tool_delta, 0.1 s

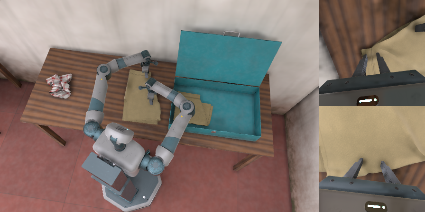R -47 1784 898, 0 100 0, 14 0 99, 70. L -92 1762 1126, 1 100 0, -14 0 -99, 35. Base. Camera 2601, 1 91 42, 100 -1 0

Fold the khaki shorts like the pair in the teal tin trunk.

R500500502500500500500 L497498513500499500500 B500500500
